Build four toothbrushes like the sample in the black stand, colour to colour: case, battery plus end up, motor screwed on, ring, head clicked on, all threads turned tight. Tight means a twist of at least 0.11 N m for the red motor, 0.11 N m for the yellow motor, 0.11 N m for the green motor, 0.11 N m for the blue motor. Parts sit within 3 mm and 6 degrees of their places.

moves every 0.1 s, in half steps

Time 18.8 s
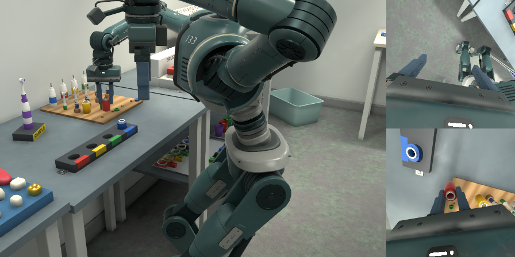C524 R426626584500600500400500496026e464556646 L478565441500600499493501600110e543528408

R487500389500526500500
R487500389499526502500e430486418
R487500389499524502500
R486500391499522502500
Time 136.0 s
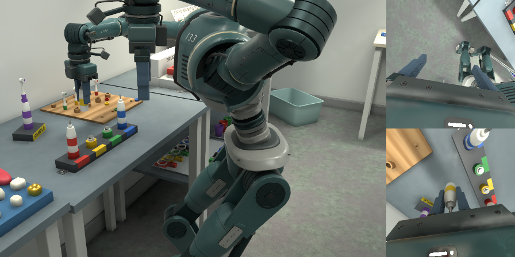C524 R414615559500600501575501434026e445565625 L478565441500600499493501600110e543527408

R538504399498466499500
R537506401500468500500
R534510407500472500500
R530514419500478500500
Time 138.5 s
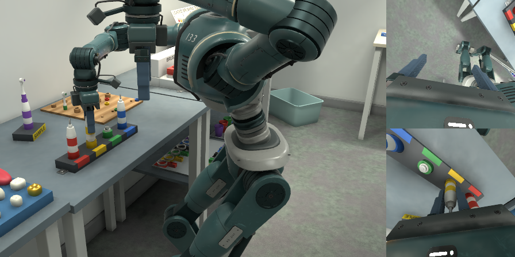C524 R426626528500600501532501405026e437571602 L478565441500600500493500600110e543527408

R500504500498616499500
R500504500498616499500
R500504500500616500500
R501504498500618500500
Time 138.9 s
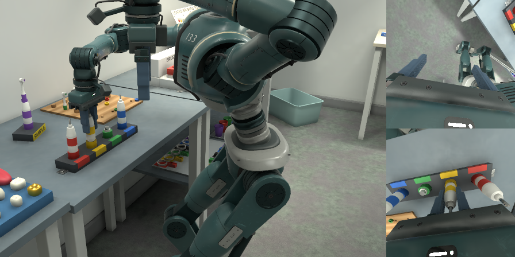C524 R426626528500600501450501413026e437572602 L478565441500600499493500600110e543527408

R500504500500618500500
R500504500498616499500
R498504499500616500500
R498504499500616500500
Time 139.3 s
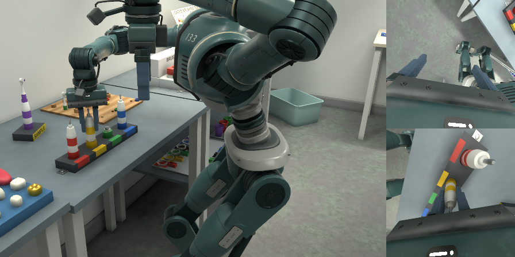C524 R426626528500600501404501471026e437574602 L478565441500600499493501600110e543527408

R500504500499616502500
R500504500499616502500
R500504500500616500500
R500504500500616500500
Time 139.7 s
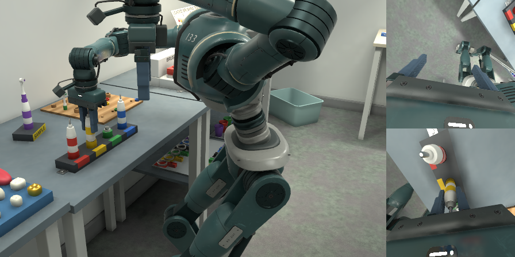C524 R425626528500600501421500561026e438576602 L478565441500600499493501600110e543527408

R500504500500616500500
R500504500500618500500
R500504500500618500500
R500504500500616500500
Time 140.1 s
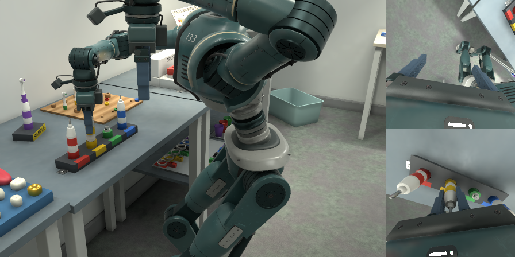C524 R425626528500600500495500600026e438578602 L478565441500600499493500600110e543527408

R500504500500616500500
R500504500500616500500
R500504500500616500500
R500504500500614500500
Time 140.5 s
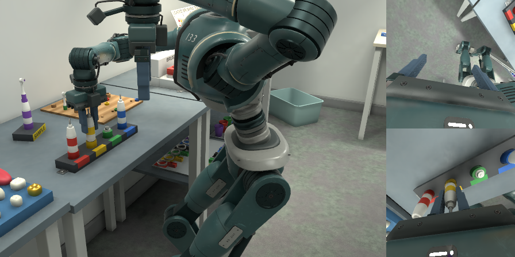C524 R425626528500600500572500570026e438581601 L478565441500600499493500600110e543527408

R500504500500604500500
R500504500500588500500
R500504500500554500500
hold
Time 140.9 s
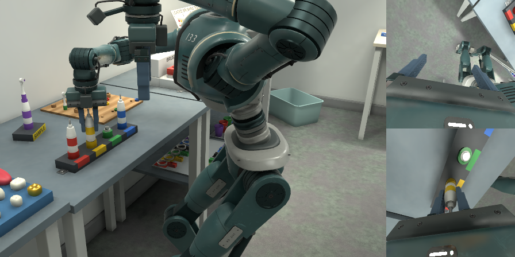C524 R425626528500600500599500516026e439583601 L478565441500600499493500600110e543527408

R500504500500504500500
hold
R500504500500494500510
R500504500500464500500
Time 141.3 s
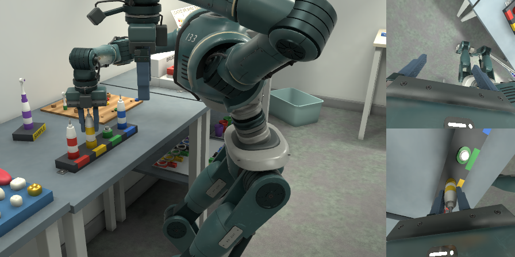C524 R425627528500600500599500516032e439583601 L478565441500600499493500600110e543527408

R500502500500430500500
R500498500500404500500
R500498500500390500500
R500500500500384500500
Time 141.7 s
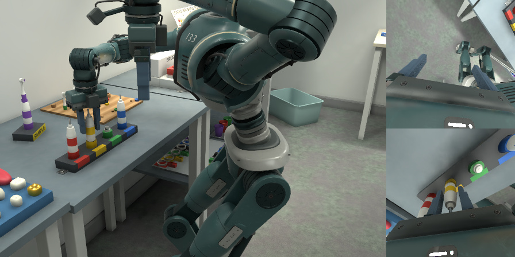C524 R425627528500600500569500572036e438581601 L478565441500600499493500600110e543527408

R500500500500382500500
R500498500500382500500
R500498500500384500500
R500498500500384500500
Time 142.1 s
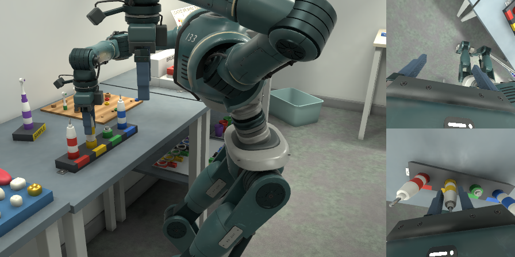C524 R425627528500600501490499599036e438578602 L478565441500600499493501600110e543527408

R500500500500382500500
R500500500500382500500
R500500500500384500500
R498498499500384500500
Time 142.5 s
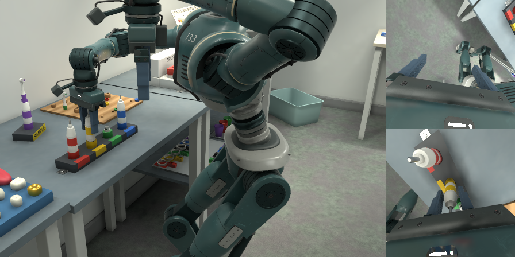C524 R425627528500600501417500556036e438576602 L478565441500600499493501600110e543527408

R498498499500382500500
R500500500500382500500
R500500500500382500500
R500498500500382500500
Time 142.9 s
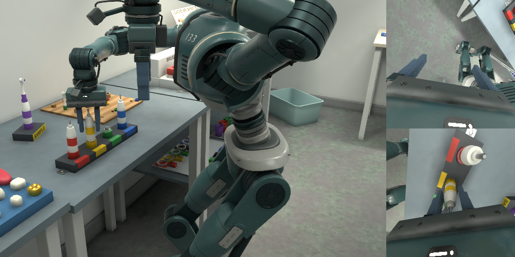C524 R425626528500600501401500484036e437574602 L478565441500600499493500600110e543527408

R500498500500384500500
R500500500500384500500
R500500500500382500500
R500500500500382500500
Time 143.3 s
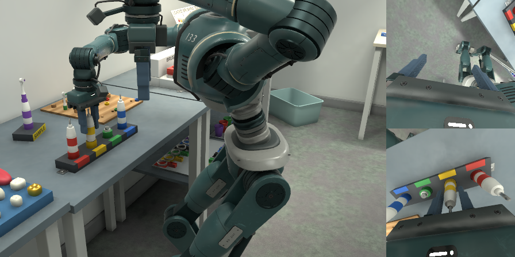C524 R425626528500600500458500409036e437572602 L478565441500600499493500600110e543527408

R500500500501386498500
R500500500501396498500
R500500500500418500486
R500500500500484500500
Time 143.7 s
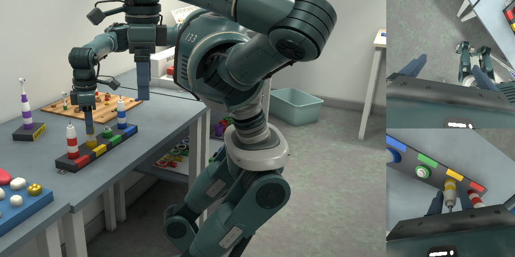C524 R425626528500600500531500405034e437571602 L478565441500600499493500600110e543527408

R500500500500552500500
R501502498500594500500
R501502498500610500500
R500502500500616500500
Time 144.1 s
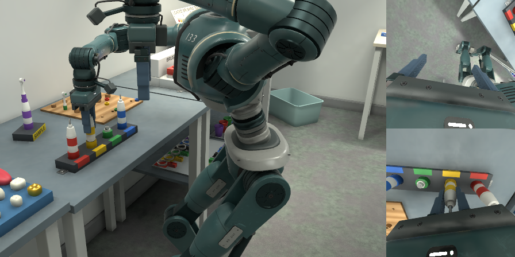C524 R425626528500600501485501401026e437572602 L478565441500600499493501600110e543527408

R500502500498618499500
R500502500497618500500
R501502498499618502500
R500504497500618500500
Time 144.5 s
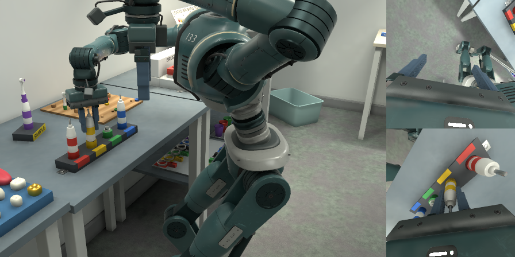C524 R425626529500600501410500457026e437574602 L478565441500600499493501600110e543527408

R500504497500620500500
R498504499499618502500
R498504499499618502500
R498504499499618502500
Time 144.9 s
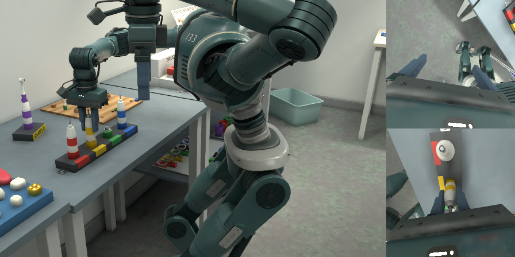C524 R426626528500600501409500542026e438576602 L478565441500600499493501600110e543527408

R498504499499618502500
R498504499499618502500
R498504499500618500500e502506501
R498504499500618500500
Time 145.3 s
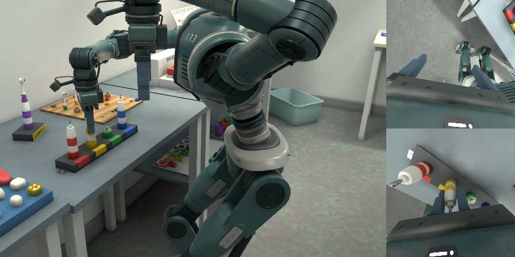C524 R426626528500600501463499593026e438577601 L478565441500600499493501600110e543527408

R498504499499618502500
R499504502499618502500
R499504502500620500500
R497504500500620500500
